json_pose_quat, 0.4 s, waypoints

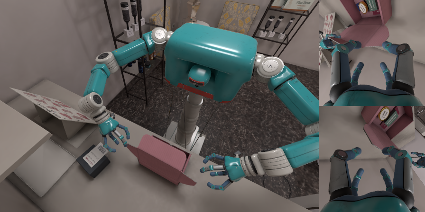R 585 -179 1085, 18 65 -74, 6 74 67, 66, tips 0 -40 123, 39 0 123, 0 40 123, -39 0 123. L 529 193 1107, 34 -67 -66, -34 57 -75, 66, tips 0 39 123, 39 0 123, 0 -39 124, -39 0 123. Base. Camera 747 93 1696, -55 -28 -79, -47 88 1
{"right": {"position": [0.585, -0.179, 1.085], "rotation": [0.075, 0.063, 0.930, 0.355], "gripper": 0.066, "thumb": [0.000, -0.040, 0.123], "index": [0.039, 0.000, 0.123], "middle": [0.000, 0.040, 0.123], "ring": [-0.039, 0.000, 0.123]}, "left": {"position": [0.529, 0.193, 1.107], "rotation": [0.087, -0.230, 0.881, -0.403], "gripper": 0.066, "thumb": [0.000, 0.039, 0.123], "index": [0.039, 0.000, 0.123], "middle": [0.000, -0.039, 0.124], "ring": [-0.039, 0.000, 0.123]}, "base": [0.000, 0.000, 0.000]}

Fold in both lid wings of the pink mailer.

{"right": {"position": [0.586, -0.179, 1.085], "thumb": [0.000, -0.039, 0.123]}, "left": {"position": [0.586, 0.174, 1.091], "rotation": [0.085, -0.056, 0.927, -0.362], "thumb": [0.000, 0.040, 0.124], "index": [0.040, 0.000, 0.124], "middle": [0.000, -0.040, 0.124], "ring": [-0.040, 0.000, 0.123]}}
